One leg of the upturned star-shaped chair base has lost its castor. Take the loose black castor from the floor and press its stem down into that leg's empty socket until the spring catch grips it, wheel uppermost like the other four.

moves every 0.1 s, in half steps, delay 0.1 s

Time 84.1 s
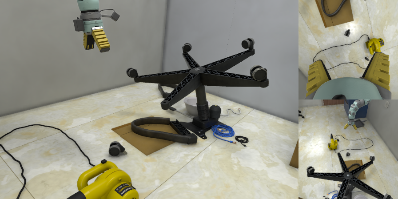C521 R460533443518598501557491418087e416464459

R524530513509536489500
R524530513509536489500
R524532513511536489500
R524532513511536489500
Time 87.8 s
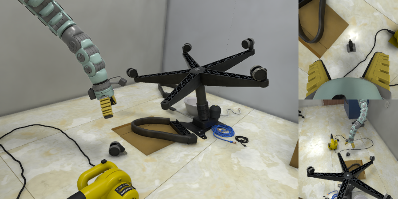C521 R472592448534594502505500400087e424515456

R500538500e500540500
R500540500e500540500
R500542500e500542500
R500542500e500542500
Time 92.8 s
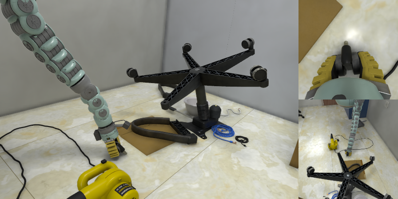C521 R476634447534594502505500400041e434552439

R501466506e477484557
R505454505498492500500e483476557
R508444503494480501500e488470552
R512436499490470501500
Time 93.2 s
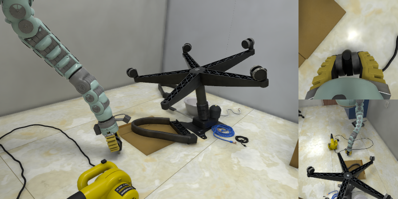C521 R476628447534594502506500400041e430549449

R516432498488458501500
R520428500486448502500
R526426501484444504500
R532426502484442502500
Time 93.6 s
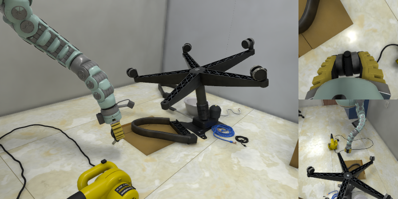C521 R479612447532595504537492407041e429541456

R538424501486442502500
R538426501486444502500
R541426503486444502500
R541428503488444499500
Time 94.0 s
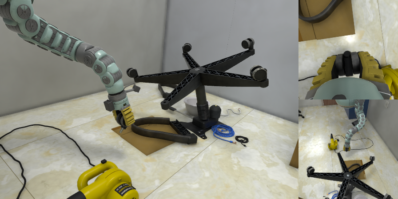C521 R486597447528596506570484430041e433535456

R541432505490442499500
R541434503488442499500
R540438501488444499500
R541442503490444499500
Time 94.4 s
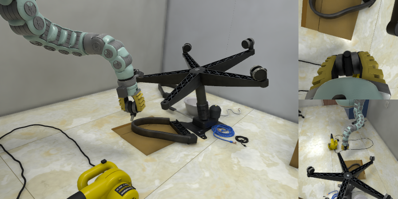C521 R494583447526596508591479465041e440530455

R539446503492444499500
R534452502492444499500
R536454500492444497500e540470483
R532460502492444499500e540466483
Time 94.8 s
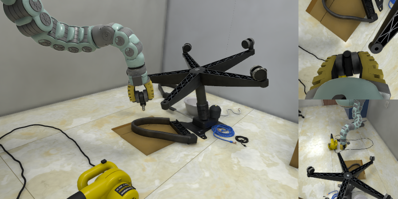C521 R500573447523597511597477499041e448525451

R532462502492446497500e536468481
R528470501494446497500e534478480
R528472501494446497500e533478474
R524480499494444497500
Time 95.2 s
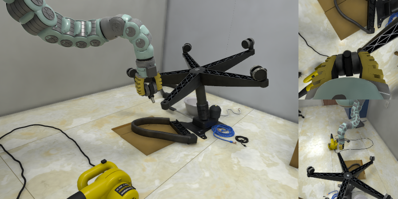C521 R507566448520597513589477539041e456519448

R522482501495444495500
R520486500495446495500
R518492502496448497500
R516494502497454494500
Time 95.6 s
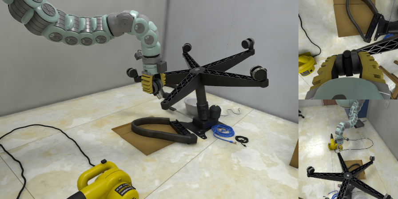C521 R512562448516598515563478575041e462516442

R512500501498462496500
R512504501498472496500
R512508501
R510512503
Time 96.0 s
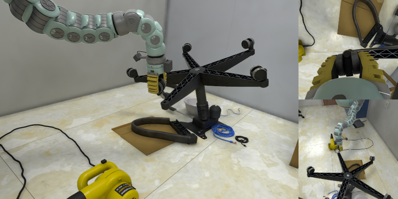C521 R514562448514598517543479588041e466514437

hold
hold
hold
hold
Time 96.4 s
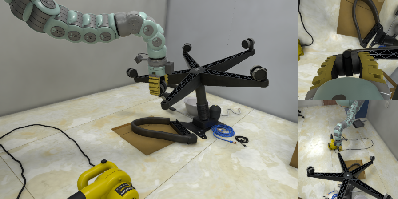C521 R516564448514597517542478588041e467514436

R500500502
R500502502
R500504502
R500506502
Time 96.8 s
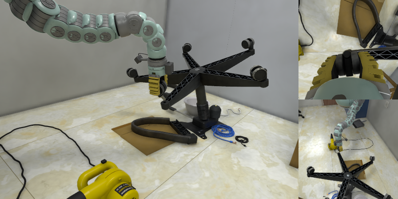C521 R516564448514597517542478588041e467514436

R500508502
R500508502
R502508502
R504508501
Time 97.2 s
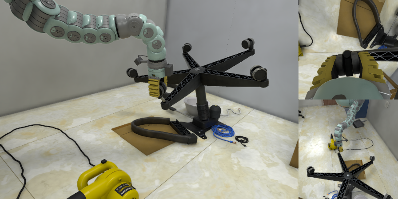C521 R515566449514598517542478588041e467514436

R506506499
R510502497
R511498495
R511498495
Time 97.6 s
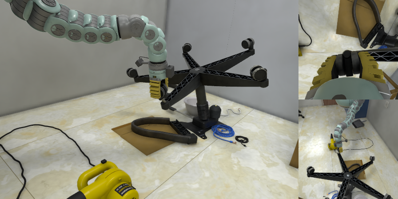C521 R517567449514597517542478588041e468514435

R509498495
R509496495
R511496495
R511498495
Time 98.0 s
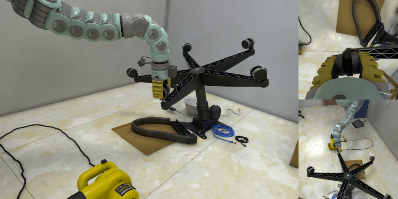C521 R519567447514597517542478588041e471513432

R512500497
R512500497
R512500497
R510502497
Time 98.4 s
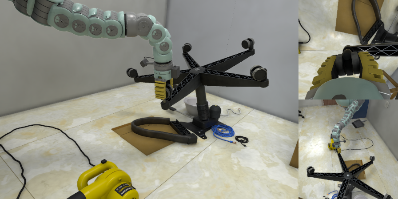C521 R521567447514597517542478588041e473510430

R510504497
R512502497
R510504497
R506506499
